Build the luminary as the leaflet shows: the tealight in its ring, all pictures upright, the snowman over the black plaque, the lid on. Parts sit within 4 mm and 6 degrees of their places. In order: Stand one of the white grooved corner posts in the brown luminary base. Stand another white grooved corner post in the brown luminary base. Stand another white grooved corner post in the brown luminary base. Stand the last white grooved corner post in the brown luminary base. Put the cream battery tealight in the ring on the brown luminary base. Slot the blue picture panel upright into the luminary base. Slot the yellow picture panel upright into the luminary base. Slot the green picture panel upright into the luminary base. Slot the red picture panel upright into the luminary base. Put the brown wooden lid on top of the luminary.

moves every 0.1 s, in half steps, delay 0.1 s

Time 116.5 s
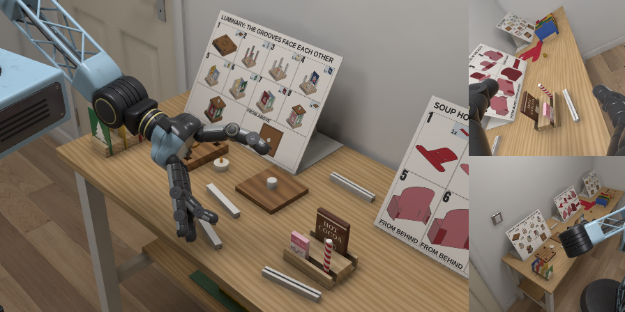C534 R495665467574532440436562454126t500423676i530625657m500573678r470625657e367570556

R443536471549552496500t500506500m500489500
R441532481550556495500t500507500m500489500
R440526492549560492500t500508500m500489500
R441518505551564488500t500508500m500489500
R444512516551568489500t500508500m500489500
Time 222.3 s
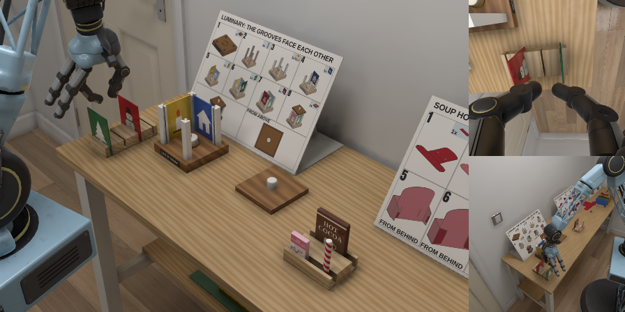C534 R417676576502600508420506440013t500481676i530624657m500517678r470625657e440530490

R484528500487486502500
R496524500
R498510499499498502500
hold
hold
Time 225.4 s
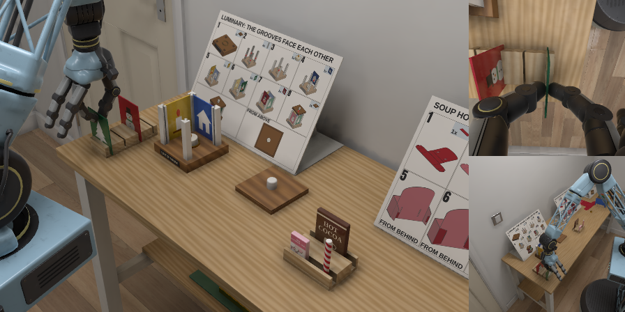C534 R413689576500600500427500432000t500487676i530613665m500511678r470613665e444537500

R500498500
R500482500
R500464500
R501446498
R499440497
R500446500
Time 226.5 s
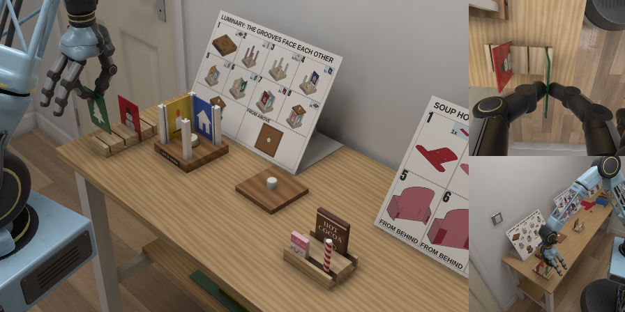C534 R413674576500600500427500432000t500487676i530613665m500511678r470613665e442531491

hold
R516484496500512500500
R536464494500526500500
R562440490502542501500
R578428486501554503500
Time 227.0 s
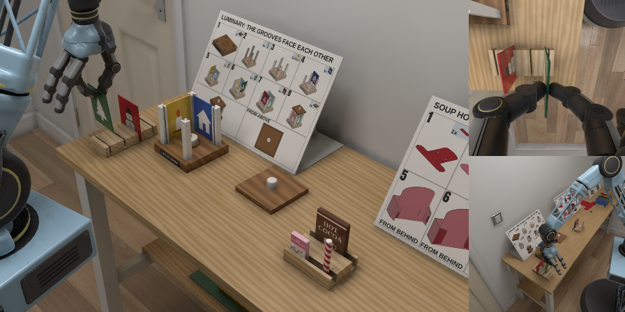C534 R417671575500600500422500438000t500487676i530613665m500511678r470613665e441529488

R593422485501564503500
R598424484501570503500
R600434485501570503500
R600446485501570503500
R600462485499570502500
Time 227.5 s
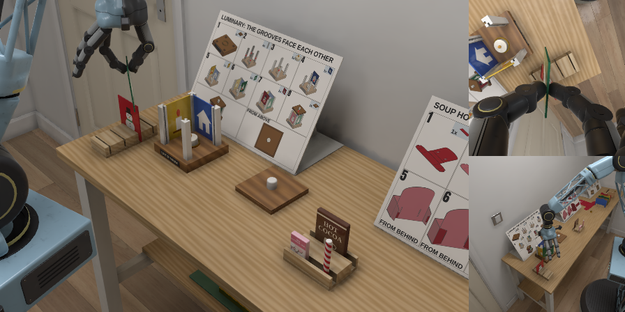C534 R441652571498600502400498494000t500487676i530613665m500511678r470613665e437520471

R601474483499570502500
R601488483498570503500
R600498485501570503500
R593506485501566503500
R583512486499558502500
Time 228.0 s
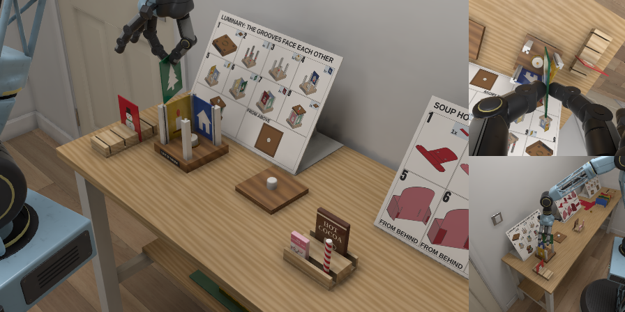C534 R466647567497600504415495553000t500487676i530613665m500511678r470613665e439520469

R563516488499544502500
R542516492499528502500
R518510497500514500500
R505504499
hold
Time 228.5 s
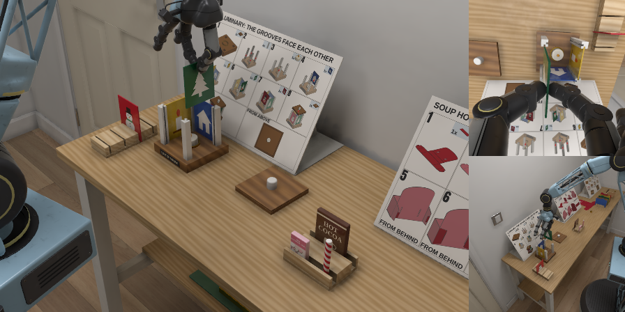C534 R478650565496600504434494575000t500487676i530613665m500511678r470613665e443522470

hold
R498512499
R498524499502498501500
R498530499
R500524500
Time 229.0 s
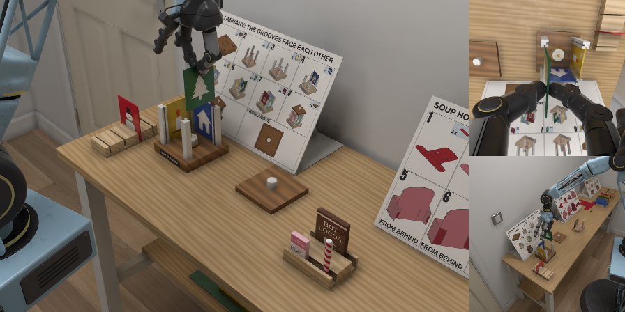C534 R478654565495600504434494575000t500487676i530613665m500511678r470613665e444523471

R500518500
R500514500
R501512498
R500510500
R500512500
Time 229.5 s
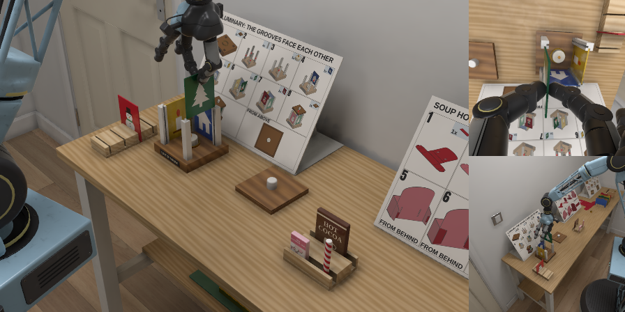C534 R478658565495600505434494574000t500487676i530613665m500511678r470613665e445524473

R500512500
hold
R500502500
hold
hold
R500520500
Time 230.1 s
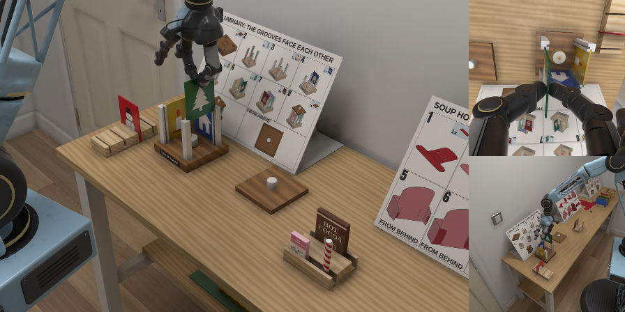C534 R478660565496600505434493574000t500487676i530613665m500511678r470613665e446525473

R500542500
R500564500
R500570500
R498572499
R498568499
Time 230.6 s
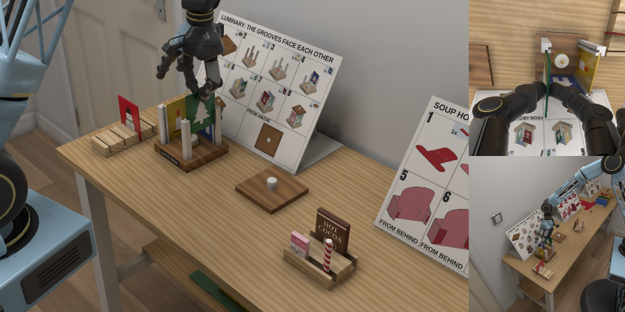C534 R478672565495600504434494575000t500487676i530613665m500511678r470613665e452530479

R500554500
R500538500
R500526500
R498520499
R500512500
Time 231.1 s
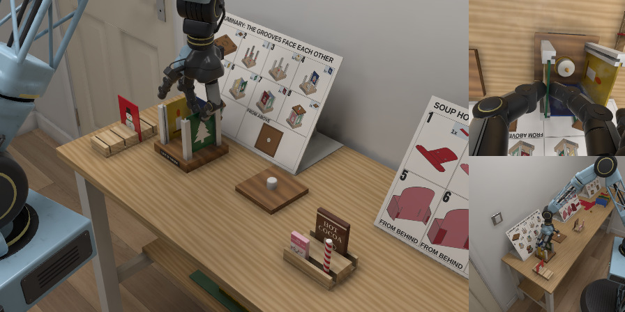C534 R478683565495600505434493575000t500487676i530613665m500511678r470613665e455533483

R500504500
hold
hold
Ri500500501r500500501
R500502500t500501500i500500501m500499500r500500501
Rt500499500i500499500m500501500r500499500
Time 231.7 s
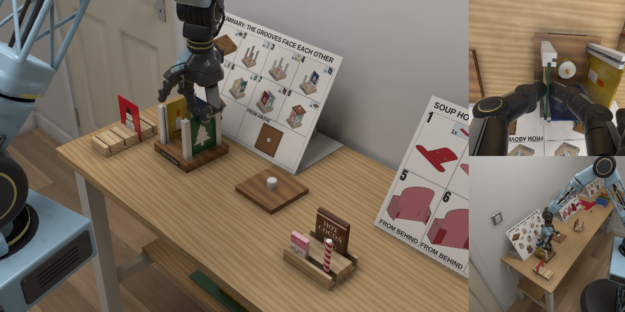C534 R478685565495600505434493574000t500487676i530613665m500511678r470613665e455534484

R500500500i500499500r500499500
R500498500t500498500m500501500
R500496500m500501500
R500496500t500497500m500503500
R500492500t500495500i500504497m500505500r500504497
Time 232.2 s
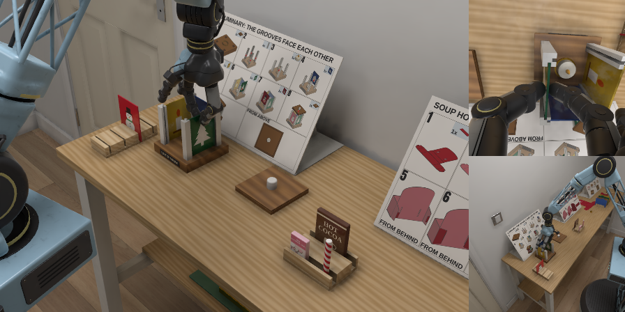C534 R478685565495600505434493574003t500486676i530612666m500512678r470612666e455534484

R498476499i500508495r500508495
R495456501504506498500i500510493r500510493
R476442509516522493500t500498500
R454442519526538488500i500504497r500504497
R443450522530548488500i500503498r500503498
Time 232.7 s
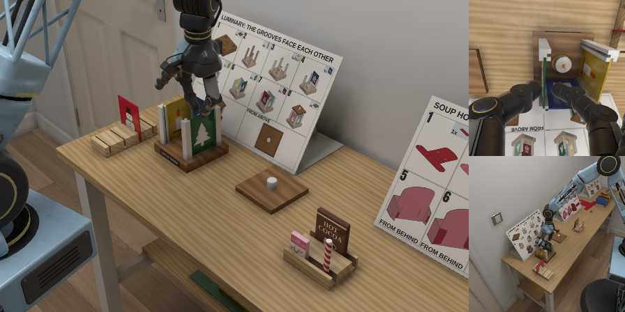C534 R476677566498600509438492578012t500481676i530622659m500517678r470622660e450529480

R443460525530548492500
R449468523530546497500
R448474525527546502500i500501499r500501499
R446478524525544505500i500502498r500502498e445482491
R442484526519546511500e457488498
